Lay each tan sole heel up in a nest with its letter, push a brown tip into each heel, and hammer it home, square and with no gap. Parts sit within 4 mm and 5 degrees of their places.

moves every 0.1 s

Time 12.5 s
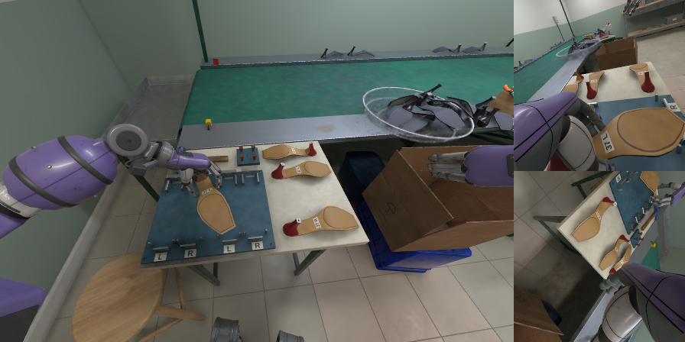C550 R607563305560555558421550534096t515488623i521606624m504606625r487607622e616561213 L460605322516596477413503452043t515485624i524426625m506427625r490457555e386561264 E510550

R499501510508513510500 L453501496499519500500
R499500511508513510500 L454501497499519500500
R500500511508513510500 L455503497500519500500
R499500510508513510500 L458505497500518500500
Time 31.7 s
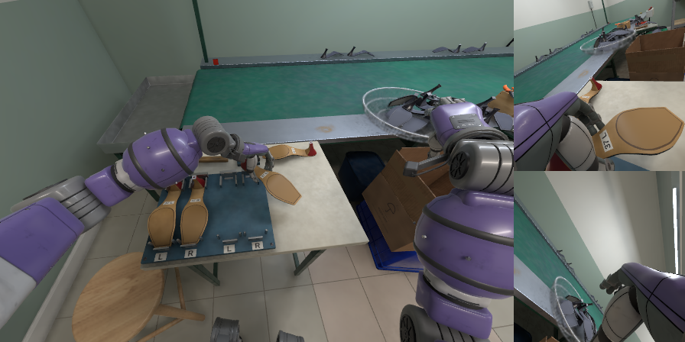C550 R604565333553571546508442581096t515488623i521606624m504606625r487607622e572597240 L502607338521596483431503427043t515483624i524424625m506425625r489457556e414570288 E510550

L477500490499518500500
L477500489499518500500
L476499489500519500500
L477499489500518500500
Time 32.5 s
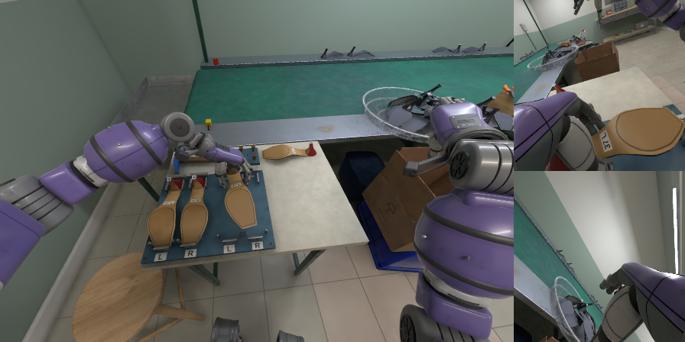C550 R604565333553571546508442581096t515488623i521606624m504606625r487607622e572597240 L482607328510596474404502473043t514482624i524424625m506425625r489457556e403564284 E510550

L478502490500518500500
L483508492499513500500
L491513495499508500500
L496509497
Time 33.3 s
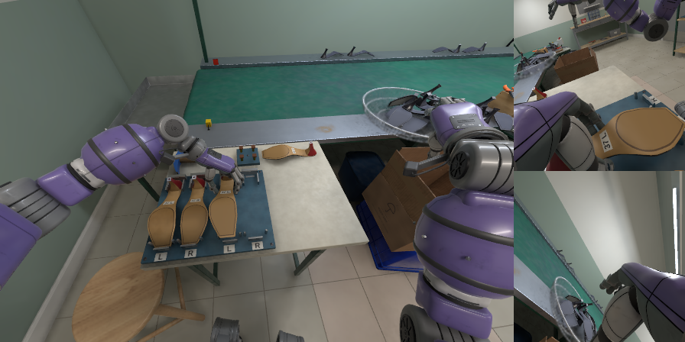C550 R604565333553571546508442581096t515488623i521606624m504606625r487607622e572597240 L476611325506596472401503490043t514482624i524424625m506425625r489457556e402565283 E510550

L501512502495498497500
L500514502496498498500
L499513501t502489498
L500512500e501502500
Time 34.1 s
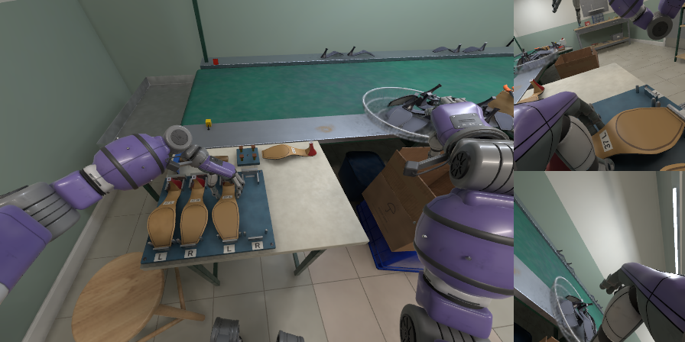C550 R604564333553571546508442581096t515488623i521606624m504606625r487607622e573597240 L476619325509594467401505487043t515483624i524424625m506425625r489457556e404568283 E510550

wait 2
Rr500499500
Ri501500500m501500500r500480501
Ri502500500m502500500r501448487
Ri502500500r502437457
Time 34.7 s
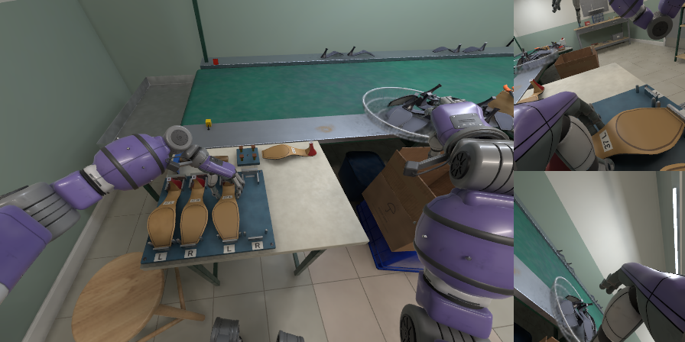C550 R604564333553571546508442581096t515488623i522605624m505606625r488583622e573597240 L476619325509594467401505487043t515483624i524424625m506425625r489457556e404568282 E510550

Rr502458447
Rr502485460
Rr501498486
Rr500500494
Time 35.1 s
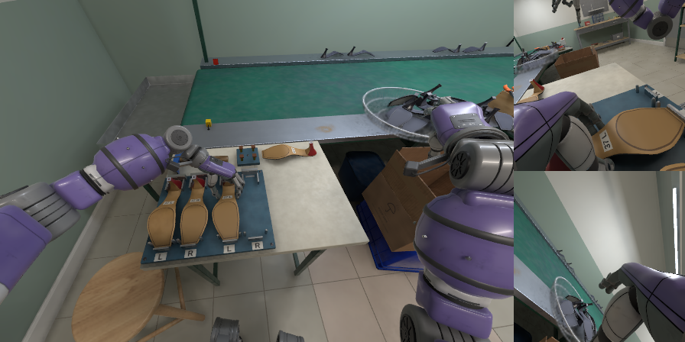C550 R604564333553571546508442581096t515488623i523606624m506606625r490540569e573597240 L476619325509594467401505487043t515483624i524424625m506425625r489457556e404568282 E510550

R499501501500500501500t500503501i501495501m500497500 Lt501492499i500505499m500503499
R493504506498499503500t500505501m500495500 Lt500497500i500502500m500501500
R485508513496497506500 Lt500501500i500499500m500499500
R476513520493495509500t500504501i500497500 Lt500501500i500499500m500499500
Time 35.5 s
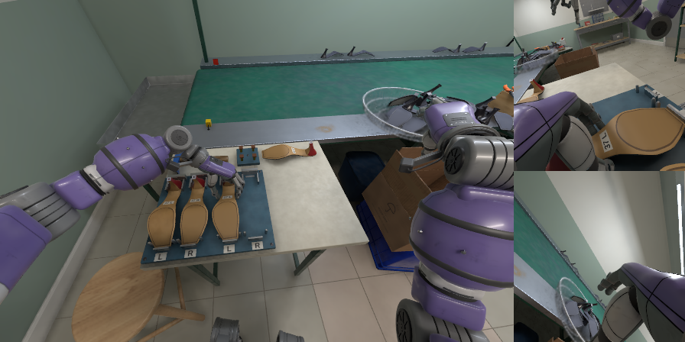C550 R601566335549575545509444583094t515492624i524601625m506602625r490540566e571597243 L476619325509594467401505487045t514484624i524423625m506424625r489457556e404568283 E510550

R470516525491494511500t500501500i499500500m500498500 L500498500t500502500i500498500m500498500
R467518527491493512500e498490522 L500489500t500502500i500497500m500497500
R467519527491493512500i500501500e500489520 L499478500t501505500i500494500m500494500r500501502
R467520528491493513500e501487521 L497467501500498500500t501510500i500490500m500489500r500501505
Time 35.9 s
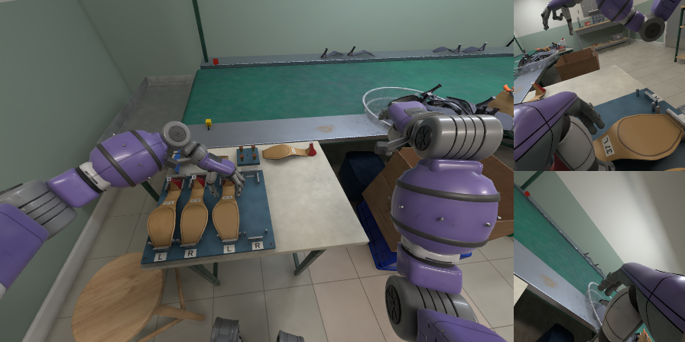C550 R586575347531587538509458590092t515493624i523601625m506600625r490540566e569593252 L476614325509594467401505487052t514487624i524420625m506421625r489457556e403566283 E510550

R466519529491493513500e500486522 L494463502500495500500t501512500i500488500m500487500r501503506
R466519529491493513500e502484522 L488468504500489499500r501502506
R467519529491493513500e500484522 L482478505499485499500r500501505
R467519529491492513500e500482523 L479485506499483500500r500500504
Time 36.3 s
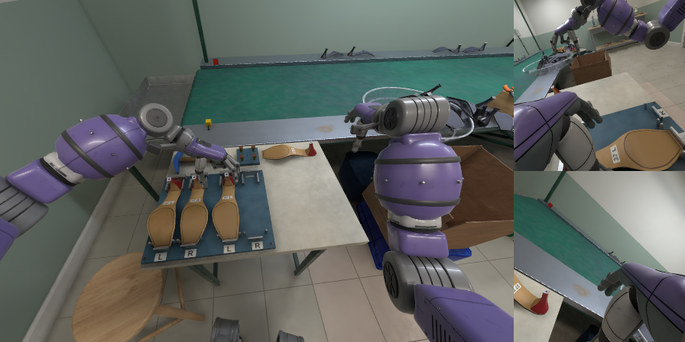C550 R571583359510596527506473596092t515493624i524600625m506600625r490540566e569586262 L471601327514594469404505473075t515498624i524408625m506408625r490460563e396559280 E510550

R466520529491492513500e499480523 L480490506500482500500
R466520529491493513500e501477523 L481493506500483500500
R466520530491493513500e502473524 L479495506500483500500
R468521529492493513500e500471525 L479495506500482500500
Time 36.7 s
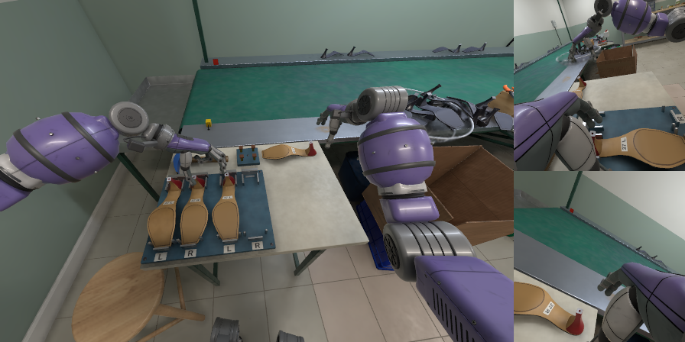C550 R555592371489599512499488599092t515493624i524600625m506600625r490540566e569576273 L462597330521594473414505449076t515499624i524408625m506408625r490460566e387554272 E510550

R470523527493494512500e489473524 L480495506500482500500
R475528521494496510500 L480495506500483500500
R480531515496497507500 L481495505500484500500
R488529508 L483496505500485500500
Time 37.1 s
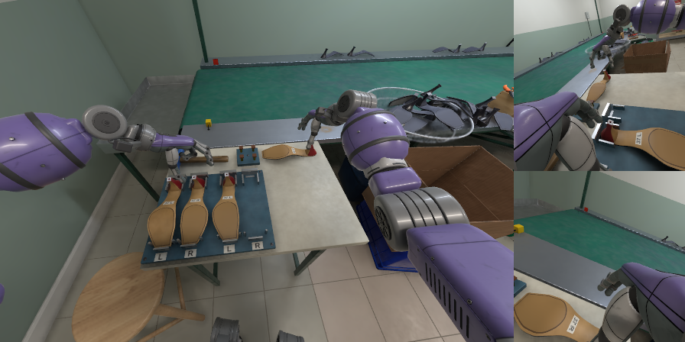C550 R544604380475597501493497600092t515493624i524600625m506600625r490540566e563567282 L454595333528594480430505428076t515499624i524408625m506408625r490460566e381547265 E510550

R495522503 L487497504500488500500
R499514500 L492498502
L497499500500498500500
R500500500500500500500 L500500500
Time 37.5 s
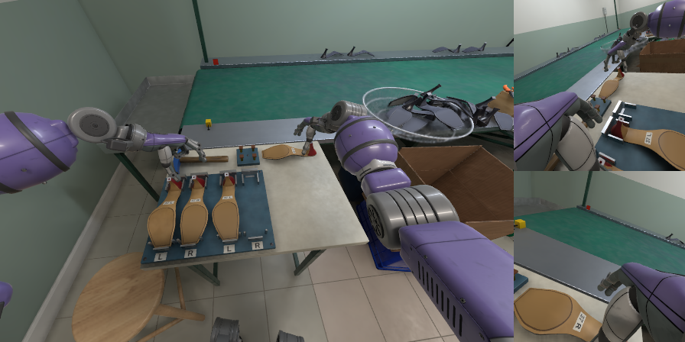C550 R543610380474597501493497600092t515493624i524600625m506600625r490540566e561567282 L450594334530594483439505421076t515499624i524408625m506408625r490460566e379543263 E510550

hold
R500501500t500504500i500497500m500497500
R498508500t500509500i500491500m500492500
R496516500500501500500t500513500i500488500m500488500
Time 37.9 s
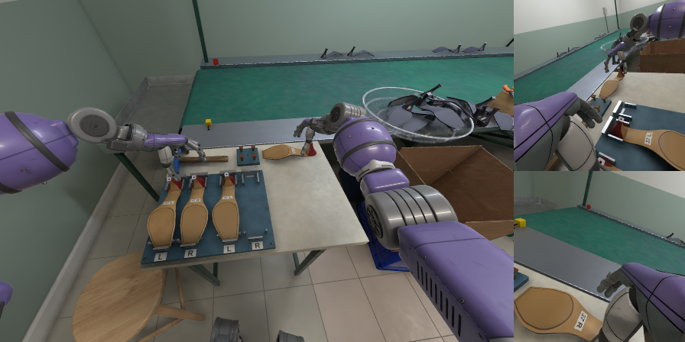C550 R542613380474597501493497600080t515500624i524594626m506595625r490540566e561567282 L450594334530594483439505421076t515499624i524408625m506408625r490460566e379543263 E510550

R495520500t500512500i500489500m501488500
R495520500t500513500i500488500m501488500
R495519500t500513500i500488500m500488500
R495516501t500512500i500488500m500488500
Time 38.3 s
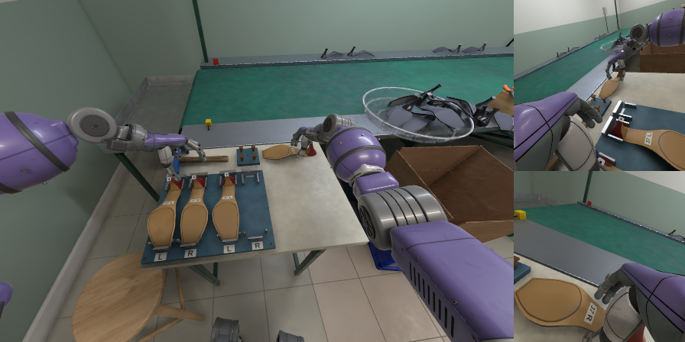C550 R540621380474597501494497600049t515515624i524579626m506580625r490540566e558568282 L450594334530594483439505421076t515499624i524408625m506408625r490460566e379543263 E510550

R498508501t500510500i500489500m500488500
R499503500t500499500i500499500m500501500
Rt500504499i499499499m500501499r500500499
Rt501509498i499498499m500500498r500500497
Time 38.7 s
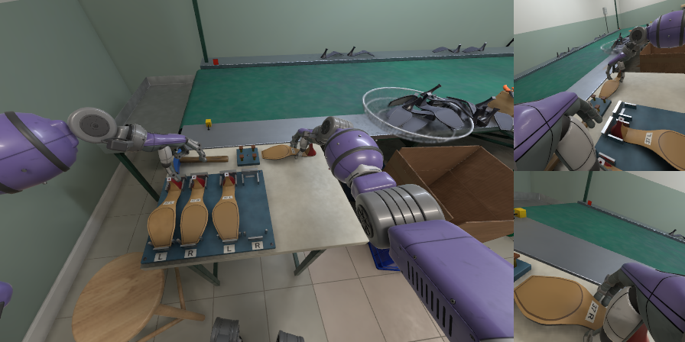C550 R539622381474597501494497600045t515517624i524577625m506577625r490540565e557568282 L450594334530594483439505421076t515499624i524408625m506408625r490460566e379543263 E510550

Rt501510498i499496499m500497498
Rt501511498i500492499m500494499r500500497
Rt501510499r500500497
hold
R500498500r500501497
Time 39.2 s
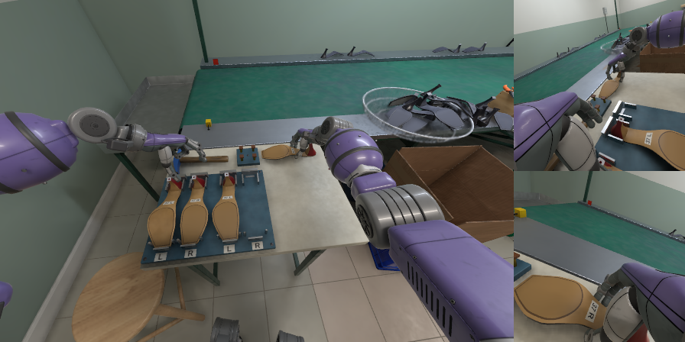C550 R539622381474597501494497600043t515518624i524576625m507575625r490540561e557568282 L451594334530594483439505421076t515499624i524408625m506408625r490460566e379543263 E510550

R500488500r500501497
R500476499
R497467496500496500500i499494499r500501497
R493467491500492500500
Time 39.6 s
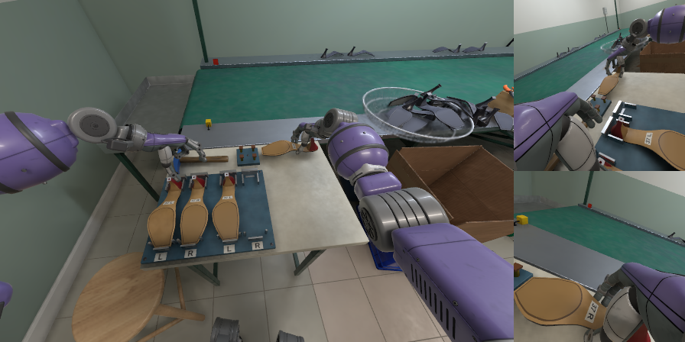C550 R539614380474597501492497600043t515517624i524576625m507575625r490541558e559569281 L451594334530594483439505421076t515499624i524408625m506408625r490460566e379543263 E510550

R488476486500487501500
R485489482499483501500
R483496480499482500500
R482498480500482500500
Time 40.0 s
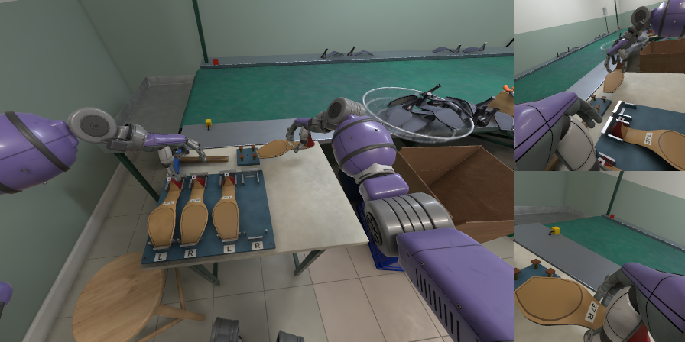C550 R533607373474597495470497595043t515517624i524576625m507575625r490542556e561571280 L450594334530594483439505421076t515499624i524408625m506408625r490460566e379543263 E510550

R483500480500481501500
R483500480499481501500
R483499480499482500500
R483499480499482500500
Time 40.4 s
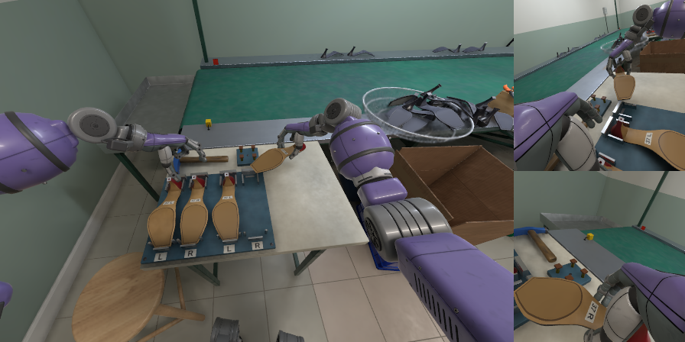C550 R525607363477596488445497583043t515517624i524576625m507575625r490542556e561572278 L450594334530594483439505421076t515499624i524408625m506408625r490460566e379543263 E510550

R483499481500482501500
R482500480500482501500
R482500480499482500500
R482499480499482500500
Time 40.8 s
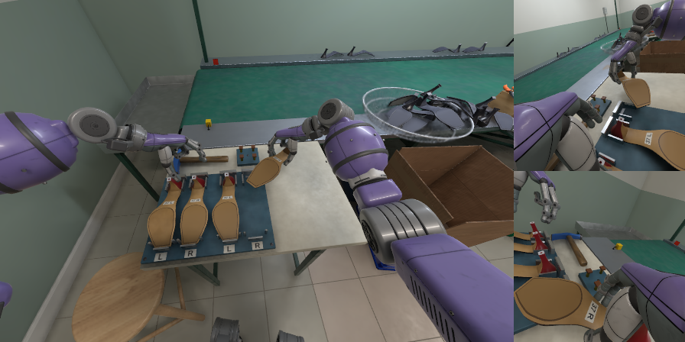C550 R518607355481596482425497566043t515517624i524576625m507575625r490542556e559573278 L450594334530594483439505421076t515499624i524408625m506408625r490460566e379543263 E510550

R483499480499482501500
R483500479499482500500
R483500480499482500500
R482499480500481501500
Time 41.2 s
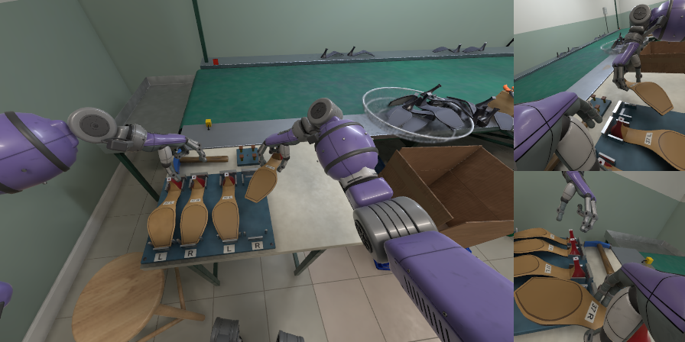C550 R510607346486596476410497543043t515517624i524576625m507575625r490542556e556573279 L450594334530594483439505421076t515499624i524408625m506408625r490460566e379543263 E510550

R483499480500482500500
R483499480499483500500
R482499480499482500500e494495504
R483499480499482500500e497493505
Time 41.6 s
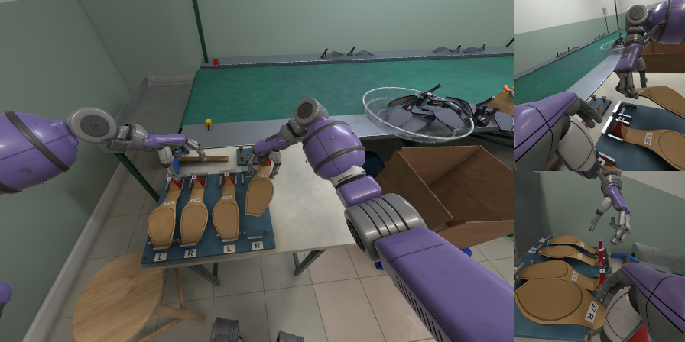C550 R503607337493596473401497517043t515517624i524576625m507575625r490542556e553572280 L451594334530594483439505421076t515499624i524408625m506408625r490460566e379543263 E510550

R483500480499482500500e497493505
R483502481499483501500e495494504
R487508486500488501500e494498502
R492513491500492500500
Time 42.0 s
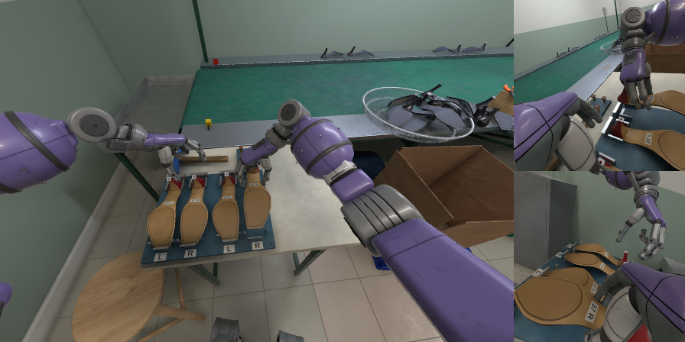C550 R497608329499596472400497493043t515517624i524576625m507575625r490542556e551570282 L451594334530594483439505421076t515499624i524408625m506408625r490460566e379543263 E510550

R497510495
R499503499
hold
hold
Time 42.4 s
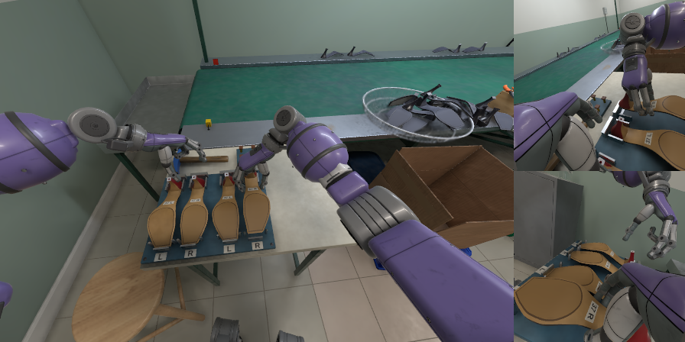C550 R496611328500596472401497490043t515517624i524576625m507575625r490542556e550570282 L450594334530594483439505421076t515499624i524408625m506408625r490460566e379543263 E510550

R500506501499499502500
R499513501
R499514501499500502500e499498502
R500512500e502498502
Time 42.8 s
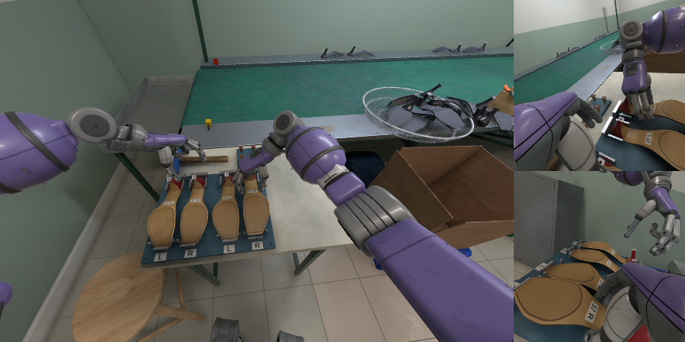C550 R495615328498595470401494489043t515517624i524576625m507575625r490542556e549570282 L451594334530594483439505421076t515499624i524408625m506408625r490460566e379543263 E510550

R501511501500500500500e501498501
R500511500e499499501
R500509501
Rt501511498i500492499m499495499r500501500
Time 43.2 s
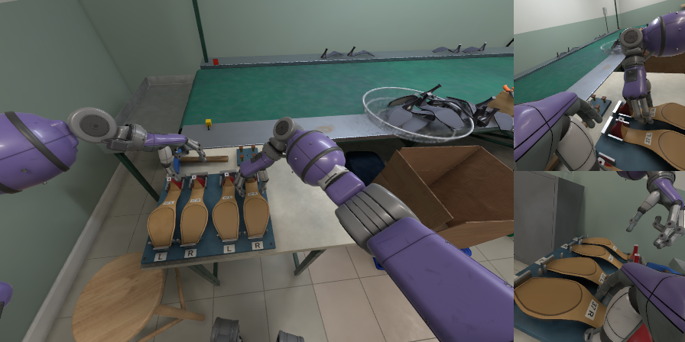C550 R495620328498595470401494489041t516519624i524576625m507574625r490542556e549570282 L451594334530594483439505421076t515499624i524408625m506408625r490460566e379543263 E510550

R500499500
hold
hold
Lt500502500i499498500m500505499
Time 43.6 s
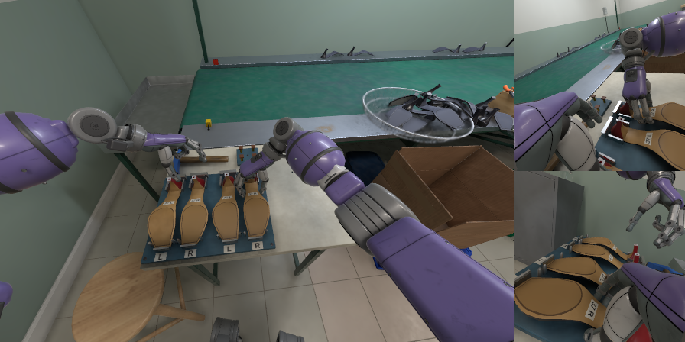C550 R495619328498595470401494489041t516518624i524575625m506574625r490543556e549570282 L450594334530594483439505421076t515499624i524408625m506408625r490460566e379543263 E510550

Lt500506501i496493500m499525491
Lt500510500i494489499m499540474
Lt500511499i494490499m500540460
Li498494499m499524462
